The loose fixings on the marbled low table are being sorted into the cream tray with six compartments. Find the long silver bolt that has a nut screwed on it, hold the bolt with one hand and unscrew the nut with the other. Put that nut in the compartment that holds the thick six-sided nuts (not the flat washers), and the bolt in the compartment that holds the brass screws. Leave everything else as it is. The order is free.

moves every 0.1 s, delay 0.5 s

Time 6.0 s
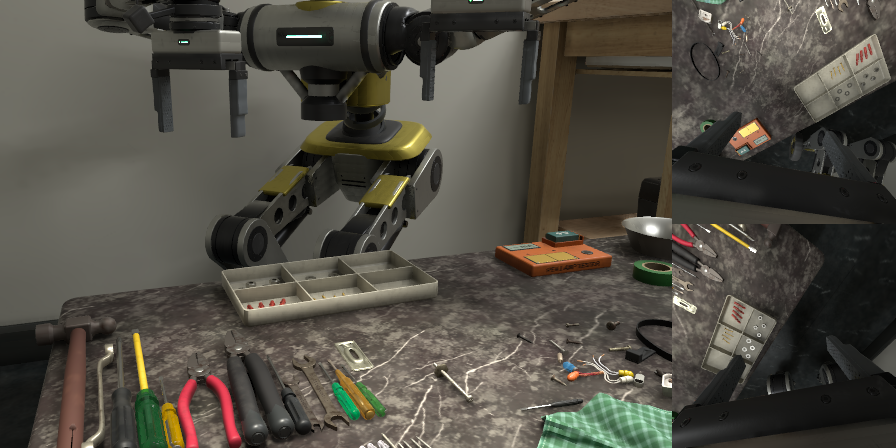C516 R455529452500600500411500545110e410483508 L543517440500600500411500545110e600467484

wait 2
L502500498500501501500
L505500494499502501500
L509501490498503502500
L513501487497505503500e507510504
L517502484496507504500e508513505
L519504482496508504500e509517505
L522507479496510504500e509521504
L524510478495512504500e509523504
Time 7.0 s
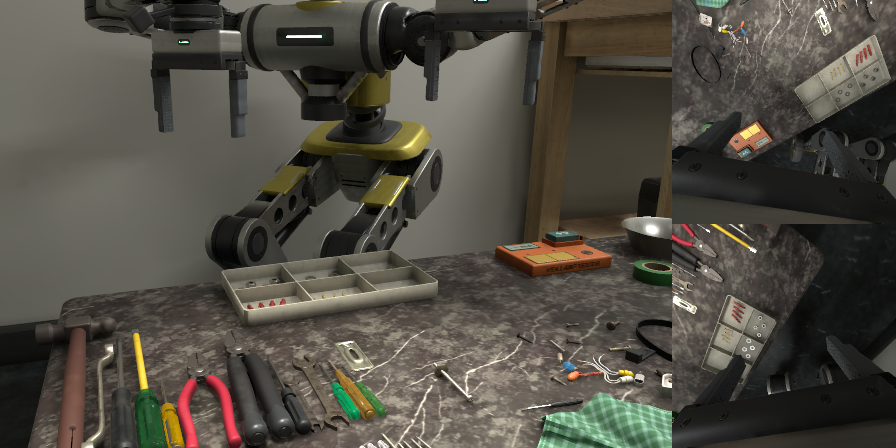C516 R454529452500600500411500545110e410483508 L545517437498600499412499547110e601470484

L525514477494513503500e508528502
L525519477494515503500e506532500
L523524477495517502500
L519527477495520502500e500534495
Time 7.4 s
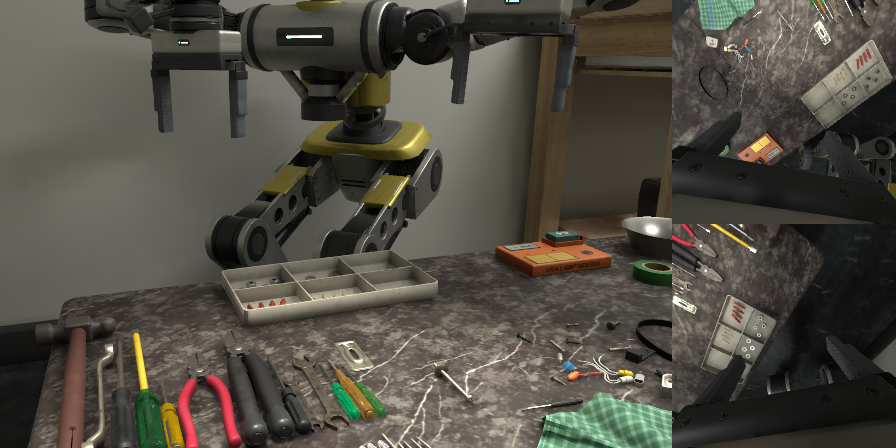C516 R454529452500600500411500545110e410483508 L553519429491599494419496558110e605477486

L515532477495522501500
L510535477495524500500
L502536477495526498500e487532485
L495538478495528497500e484528484
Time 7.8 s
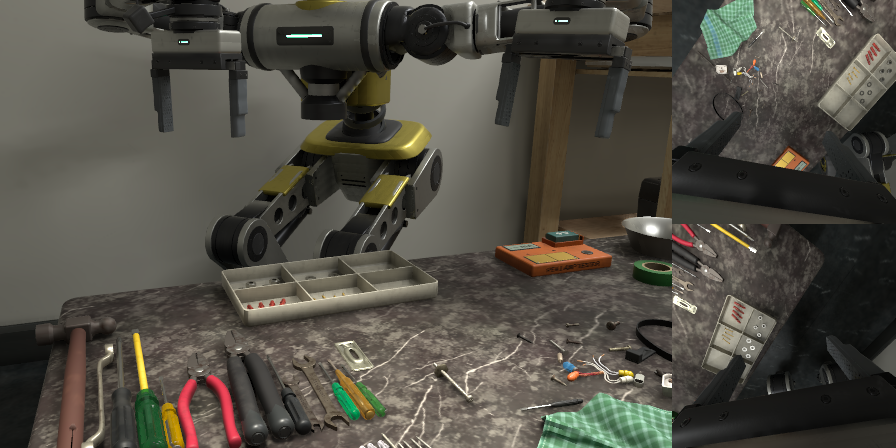C516 R455529452500600500411500545110e410483508 L563527419484598489434498575110e607490486

L488537478495531497500e480527482
L482535479495533496500e476524479
L476531479495533495500e473520477
L472526479495534493500e470516477
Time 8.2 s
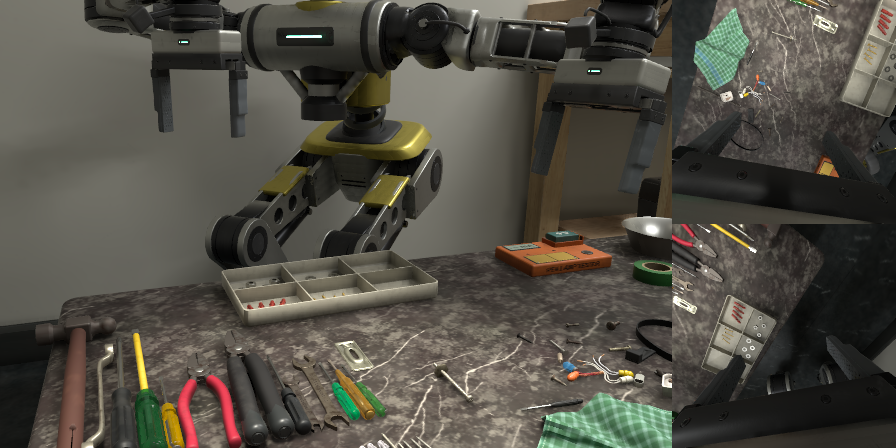C516 R455529452500600500411500545110e410483508 L567541410479597489464503593110e604505481

L470521480494534493500e470511477
L469515481494534492500e469506478
L469510481495533491500e468503479
L469505482495531491500e469500481
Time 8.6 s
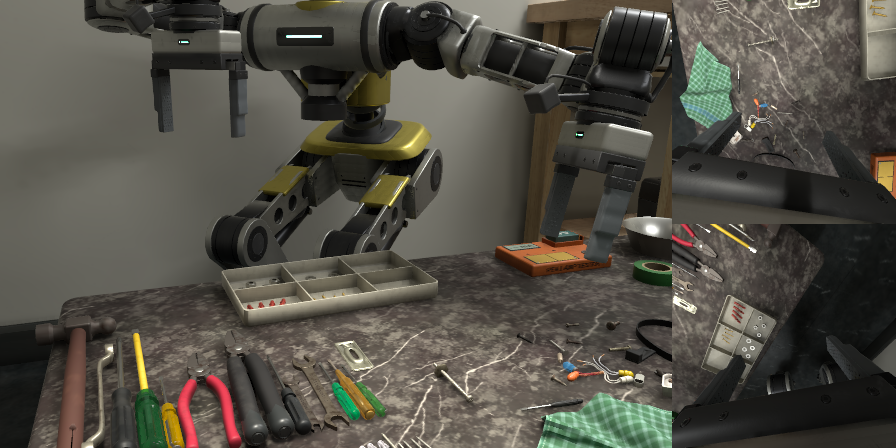C516 R455529452500600500411500545110e410483508 L560556401480598493511510599110e593516472

L472501484495529491500
L475497485496527491500
L478496487496524491500
L481494489496520492500
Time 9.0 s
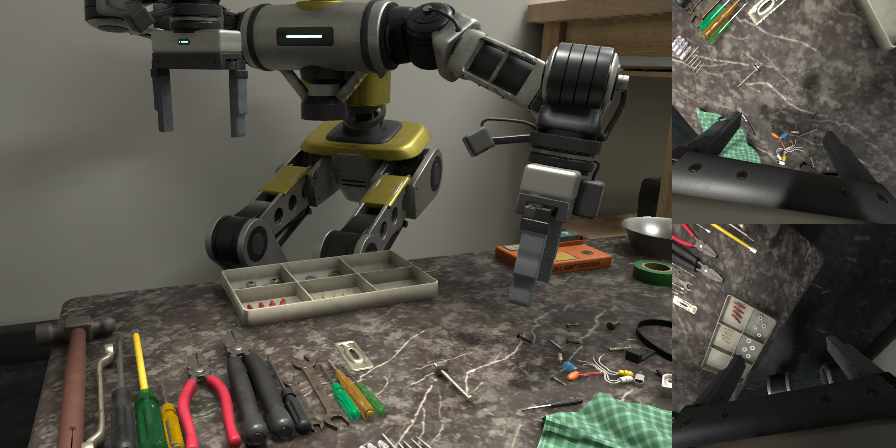C516 R454529452500600500411500545110e410483508 L547563393488599494558512580110e579519463

L485494490497516494500
L488494492498513495500
L492495495499509496500
L495497497499505497500
